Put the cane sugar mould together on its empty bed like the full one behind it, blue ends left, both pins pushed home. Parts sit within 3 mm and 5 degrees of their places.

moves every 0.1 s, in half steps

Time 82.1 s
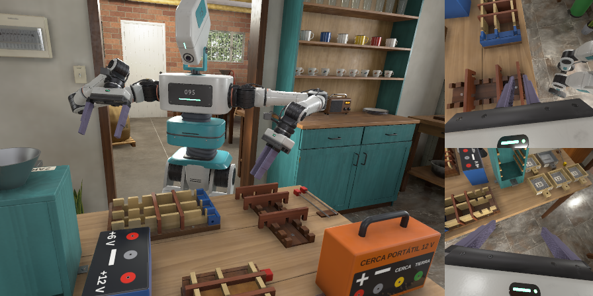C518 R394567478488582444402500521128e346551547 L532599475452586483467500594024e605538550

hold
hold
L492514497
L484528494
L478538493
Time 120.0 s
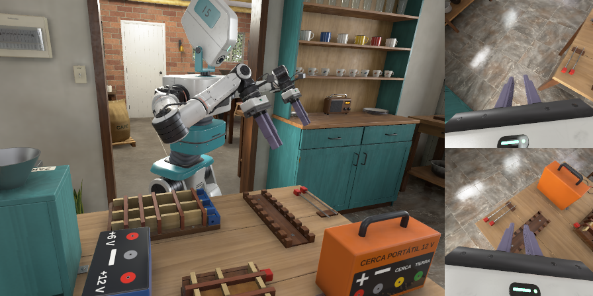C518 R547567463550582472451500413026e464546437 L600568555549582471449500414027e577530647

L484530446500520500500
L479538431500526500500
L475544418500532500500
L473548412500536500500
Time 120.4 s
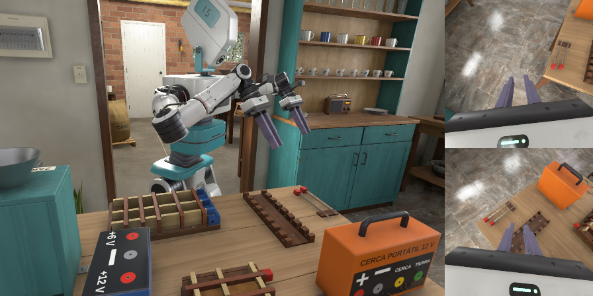C518 R547567463550582472451500413026e464546437 L595576540543582462434500425027e580534638

L471548411498536499500e512520446
L470548412498536499500e510518449
L471548411497536501500
L471550411499534502500
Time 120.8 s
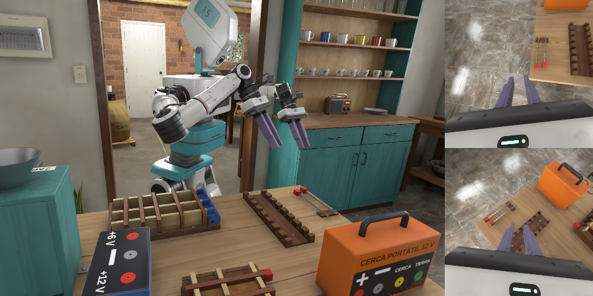C518 R547567463550582472451500413026e464546437 L589587520531582452416500446027e583539626

L470554415500534500500
L471558421498532499500
L480562441498524499500
L487564462498516499500
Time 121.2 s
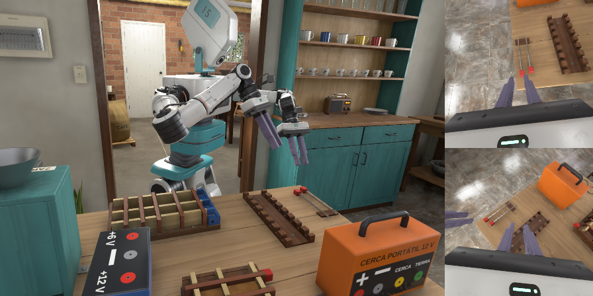C518 R547567463550582472451500413026e464546437 L583600503519582446406500467027e583546613

L493556481
L499538494499502502500
L500520500
L500506500500500500500
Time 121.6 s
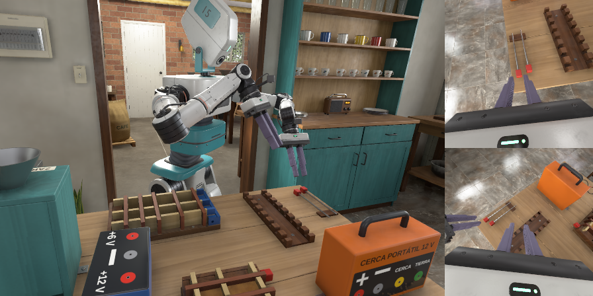C518 R547567463550582472451500413026e464546437 L582609500517582445405500470027e582551612

L500500500
hold
hold
L504512491e499496490
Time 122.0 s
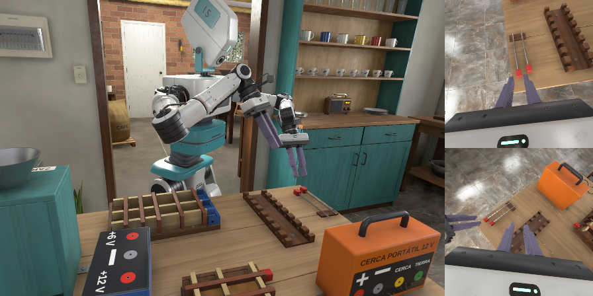C518 R547567463550582472451500413026e464546437 L582609500517582445405500470027e582551612

L506528480e497508483
L508538474e494520477
L507544471e493520474
L507538476e494516477
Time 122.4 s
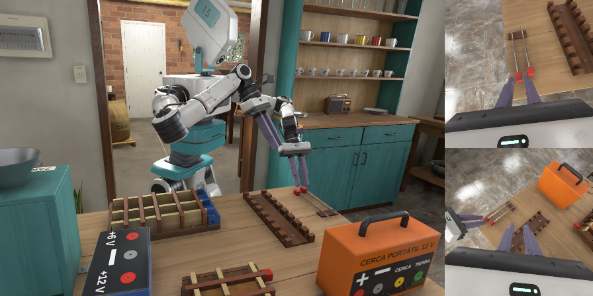C518 R547567463550582472451500413026e464546437 L584618494517582446405500470027e581554606

L505526482e494516484
L504512491
L499504497
L500500500498500499500
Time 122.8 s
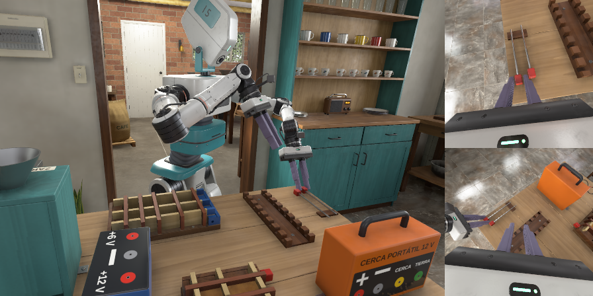C518 R547567463550582472451500413026e464546437 L584620493517582445405500470027e580556604

L500500500498500499473
hold
hold
hold
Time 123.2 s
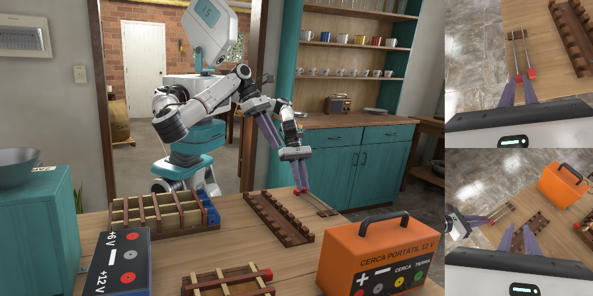C518 R547567463550582472451500413026e464546437 L584620493517582445405500470020e580556604

hold
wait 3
L499480504
L498458511
L496434514
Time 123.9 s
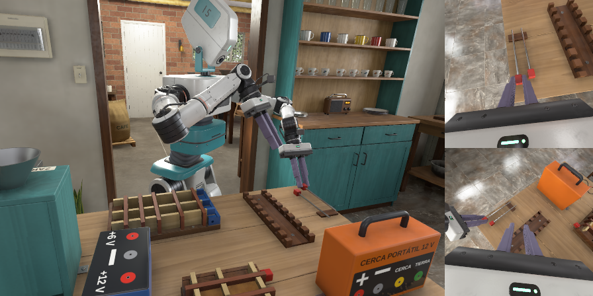C518 R547567463550582472451500413026e464546437 L584616494518582445405500470019e581554605

L492418519
L497408529502496501500
L501406542502492501500
L512416561500482500500e506450545
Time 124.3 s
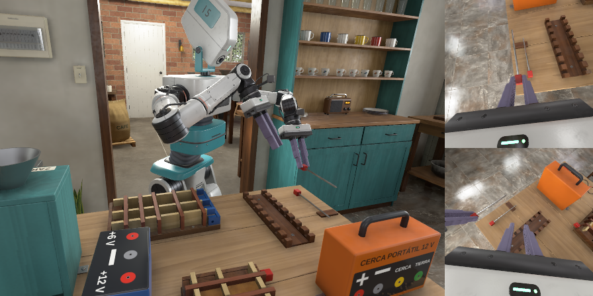C518 R547567463550582472451500413026e464546437 L584596500519582446406500467019e583545611

L521432579500472500500
L526446590502468501500
L530454595502464501500
L532456596500462500500
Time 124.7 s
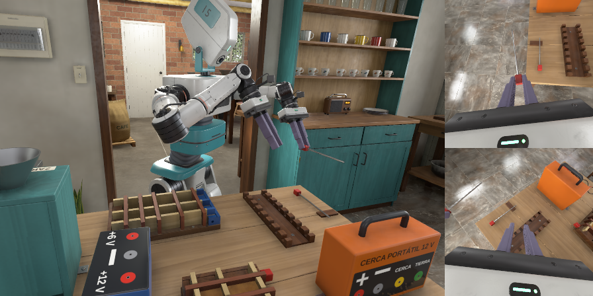C518 R547567463550582472451500413026e464546437 L589583520531582452416500446019e583537625

L532458599500462500500
L531458600502462501500e485472562
L531458598502462501500
L528462591502464501500
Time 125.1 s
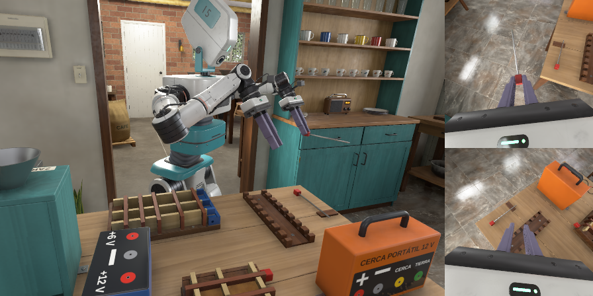C518 R547567463550582472451500413026e464546437 L596573541544582462435500424019e580532640

L525466582502470501500
L519474561502476501500
L514484541500484500500
L507492519501492498500
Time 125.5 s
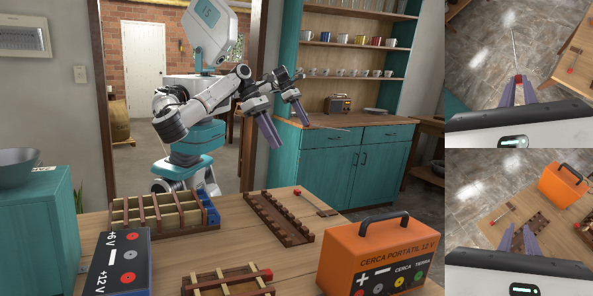C518 R547567463550582472451500413026e464546437 L600567555549582471450499414019e577530647

hold
L500500500
hold
hold
hold
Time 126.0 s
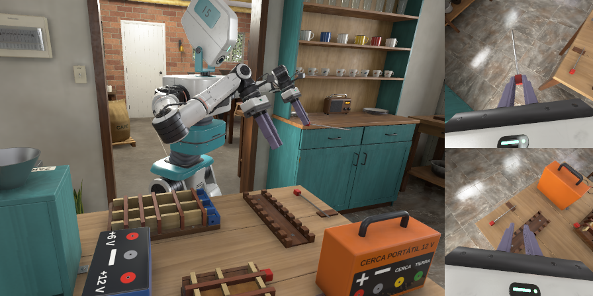C518 R547567463550582472451500413026e464546437 L600567556550582472451500413019e576530647

R508508510500506500500e513494502
R517518518500512500500e527482506
R526528529500520500500e545478511
R534538539500526500500e563472521 Le499494502
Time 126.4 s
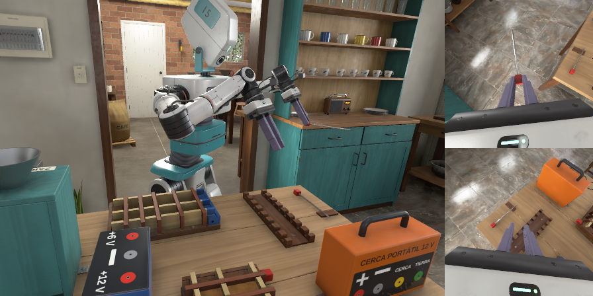C518 R551571467547582467443500418026e470543438 L600567556550582472451500413019e577530647

R539544546500528500500e578468531
R541546549500532500500e581460540 Le499492502
R542552552500534500500e586458551
R544550553501532498500e586458562
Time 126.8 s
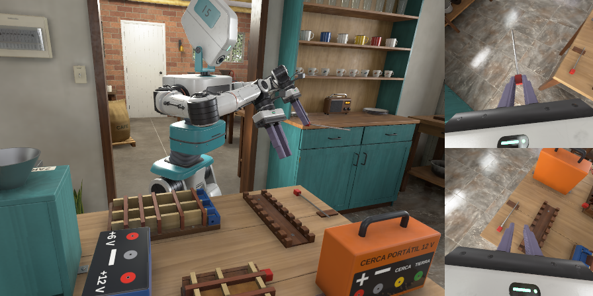C518 R560582477537582457425499434026e489534448 L600567556550582472451500413019e576529648

R545548552501532498500e580460568
R542550552501534498500e579478577
R540556551501532498500e573510578
R538560547500528500500
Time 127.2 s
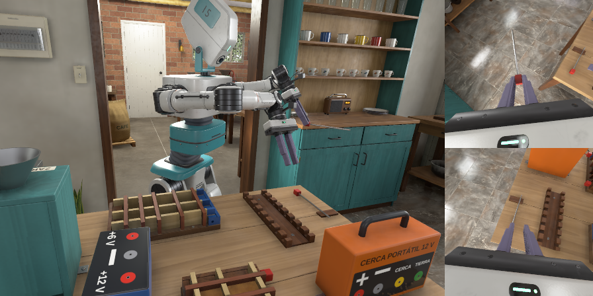C518 R570593489525582448410500456026e507530464 L600567556550582472451500413019e576529647

R527564535500520500500
R515564520501512498500
R508552510501506498500
R504536505
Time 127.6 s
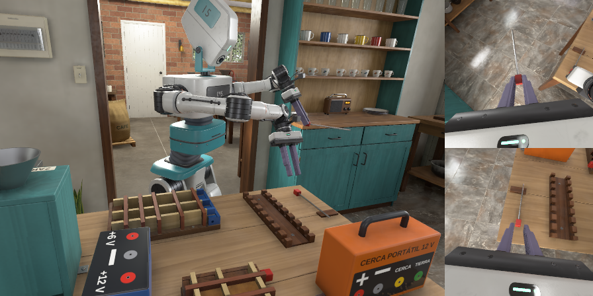C518 R574606494519582446406499467026e514539474 L600567556550582472451500413019e576529648

R501520503 L500500500
hold
hold
hold
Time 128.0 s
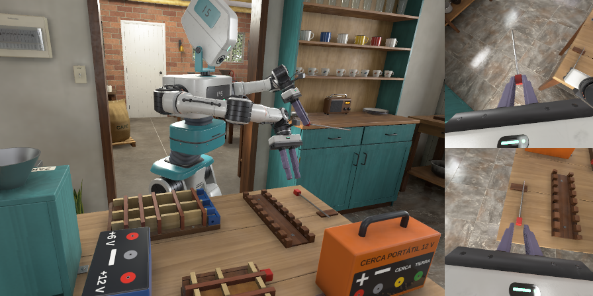C518 R574609494519582446406500466026e514540474 L600567556550582472451500413019e576529648

hold
R502512489
R506526480
R508538474
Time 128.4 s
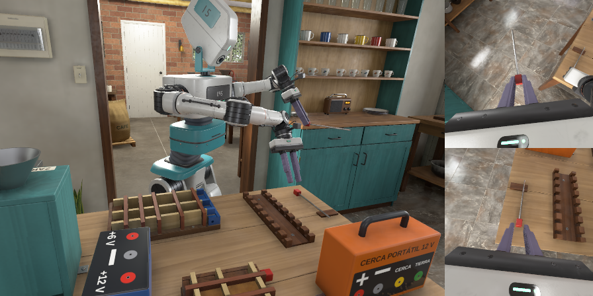C518 R575613492519582446406500466026e513541473 L600567556550582472451500413019e576529648

R509542472
R507536476501500498500
R505526482
R504514491
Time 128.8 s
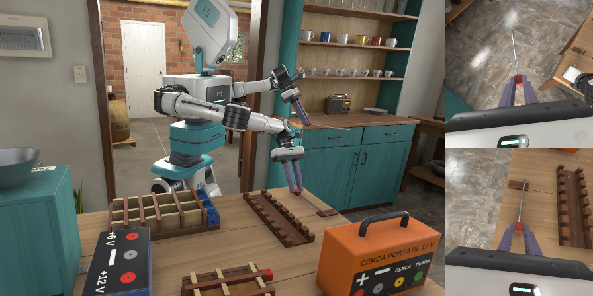C518 R576620487519582446406500466026e512545471 L600567556550582472451500413019e576529648

hold
hold
R500500500500500500474
hold
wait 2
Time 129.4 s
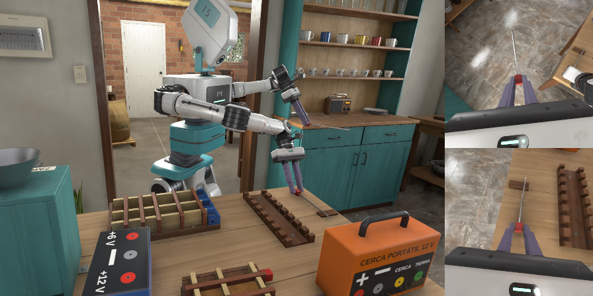C518 R577620487520582446406500466021e512546471 L600567556550582472451500413019e576529648

hold
hold
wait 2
R497482505
R496460509
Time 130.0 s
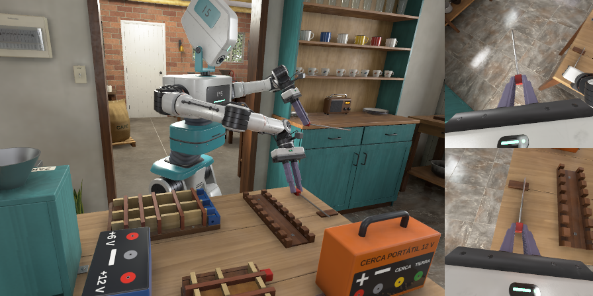C518 R576619487520582446406500466019e512545471 L600567556550582472451500413019e576529648

R497438512
R493422514
R488410514500498500500
R484406506500492500500e489430491
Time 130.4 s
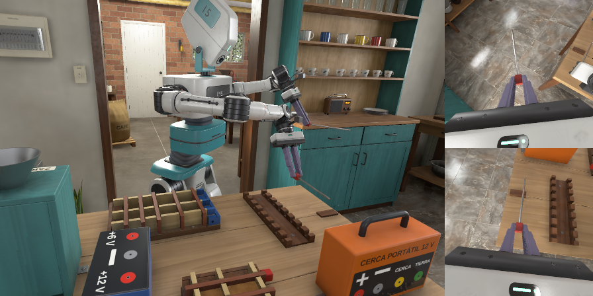C518 R575602490520582447406501465019e512536470 L600567556550582472451500413019e576529648

R473412487499484502500e468418469
R461424469499474502500
R455442456502468501500
R455454448502466501500
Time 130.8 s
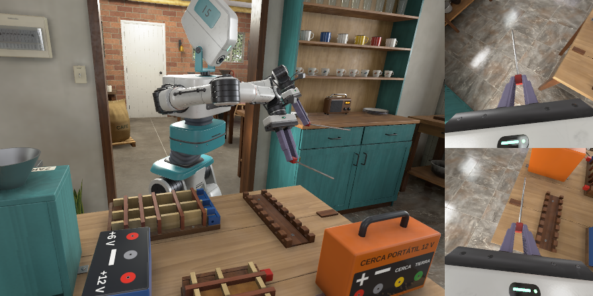C518 R567585484530582451414501448019e500523459 L600567556550582472451500413019e576529648

R454458447499466502500
R454456447499466502500
R455456448499466502500
R454458450500466500500
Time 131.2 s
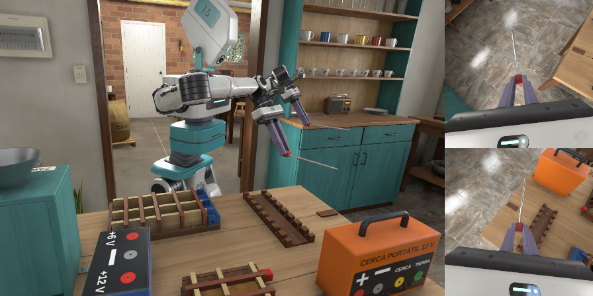C518 R557575473542582461431500427019e477520444 L600567556550582472451500413019e576529648

R458462455500468500500
R463468461500474500500
R472476469499480502500
R482482481499486502500
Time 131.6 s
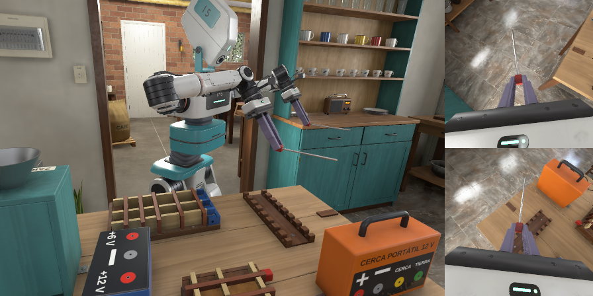C518 R548568464549582471448500414019e457523437 L600567556550582472451500413019e576529648

R492492490
R498498496498498499500
hold
hold
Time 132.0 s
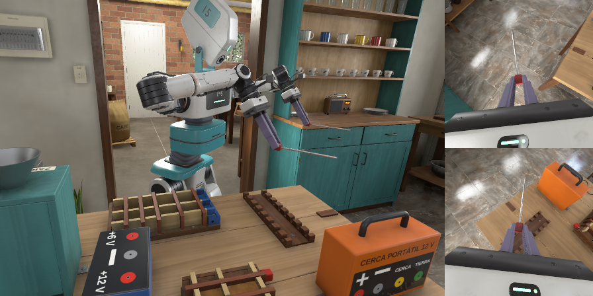C518 R547567463550582472451500413019e454523437 L600567556550582472451500413019e576529648

hold
B498500497
B492500489
B483500477
L496498499 B473501465
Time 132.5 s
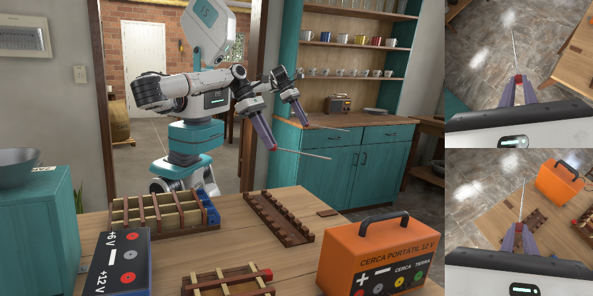C518 R541567461549582470448500415019e446523439 L597567553549582470448500415019e576529645

B465502454
R497498501 L498498499 B458502445
R497498501 B453502438
R496498499 B448503432
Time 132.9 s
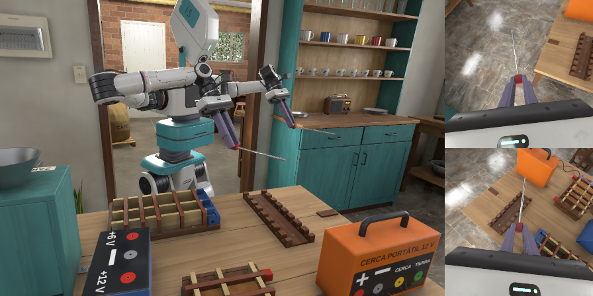C518 R506567461543582462435500424019e410523454 L577567541543582463434500425019e572529636

R497498501500502500500 B445504427
L499498502 B444504425
B444504425
B445504427
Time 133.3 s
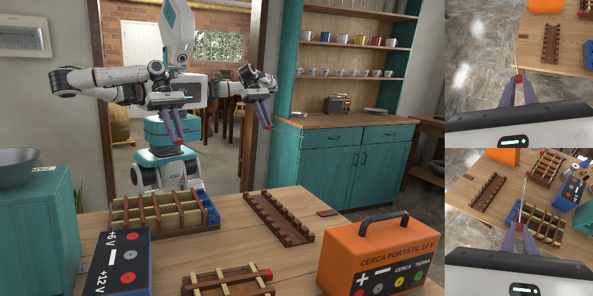C518 R459567469533582453418500442019e364523485 L547567531534582454419500442019e564529624

B448504431
B452503437
B458502444
B464502452
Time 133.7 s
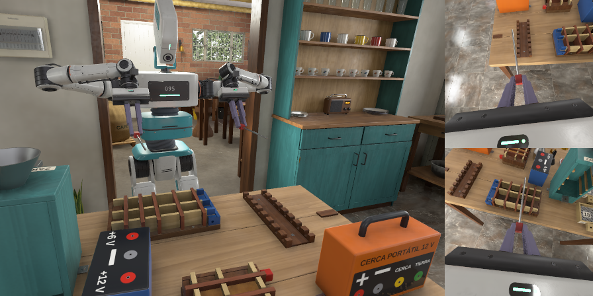C518 R421567485523582447409500459019e331523519 L519567529524582448409500459019e554529616

L503502499 B472501462
R504500498 B481500474
L503502499 B490500486
R504502498 L503502499
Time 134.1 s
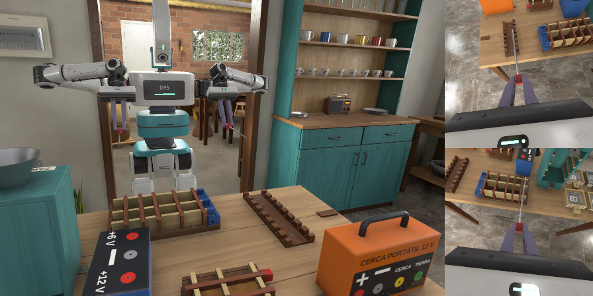C518 R406567494519582445405500468019e319523536 L508567529519582446406500467019e550529613

hold
hold
R500500500500498500500
hold
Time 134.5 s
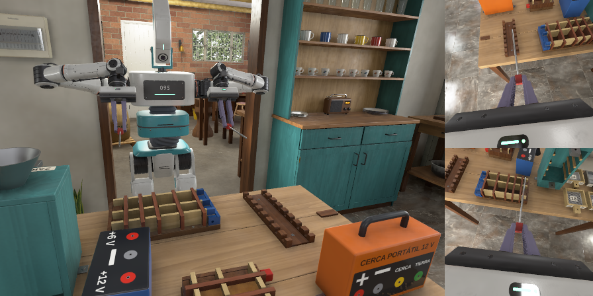C518 R407567494519582446406500467019e320523535 L508567529519582446406500467019e551529613

hold
R498518499 L489510495
R495538497 L473524489
R493558493 L456538483
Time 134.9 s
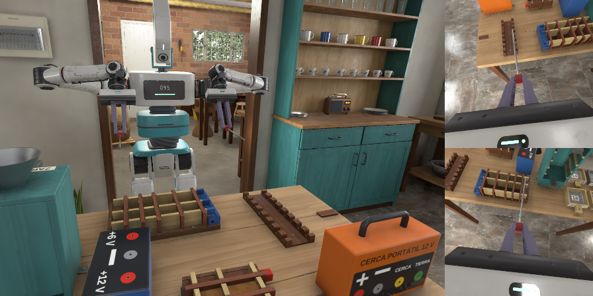C518 R406571493519582446406500467019e319525536 L505570528519582446406500467019e550530611

R493576493 L445546478
R491588492 L437554475
R491594492 L431558473
R491588492e491530503 L427562473
